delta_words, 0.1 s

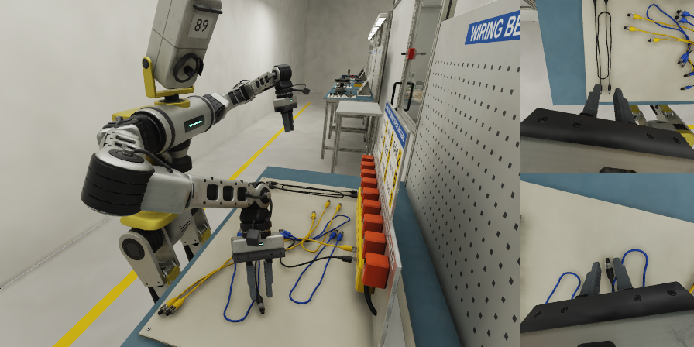R 4 477 483, 8 90 -42, -98 0 -19, 24. L 115 268 1119, 17 98 -10, -50 0 -87, 24. Base. Camera 530, 0 38 92, 100 0 0

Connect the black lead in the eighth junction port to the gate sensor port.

R right 1 down 26 near 1 tipaway 0 L right 0 B500500500
